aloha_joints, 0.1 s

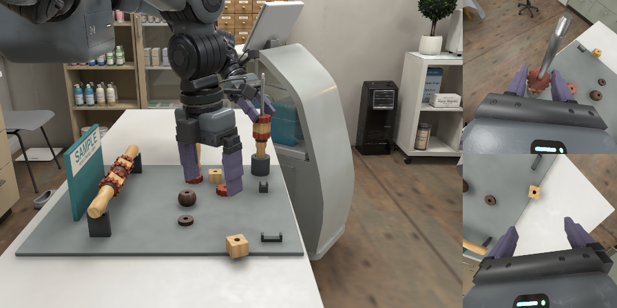R joints -32 111 17 130 -62 -1 -86, 358 -386 185, 9 0 -100, 71 -70 7, 94. L joints 67 51 -93 123 -21 -29 -98, 477 33 181, 51 -62 -60, -77 -64 0, 48. Torso joints 478. Camera 384 -1022 476, 1 93 -36, 100 -1 0
[1.177, 0.889, -1.615, 2.147, -0.370, -0.509, -1.703, 0.51, -0.563, 1.945, 0.293, 2.262, -1.079, -0.013, -1.502, 1.00, 0.478]

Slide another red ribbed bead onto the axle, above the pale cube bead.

[1.178, 0.889, -1.615, 2.148, -0.371, -0.509, -1.702, 0.69, -0.563, 1.945, 0.293, 2.262, -1.079, -0.013, -1.502, 1.00, 0.478]
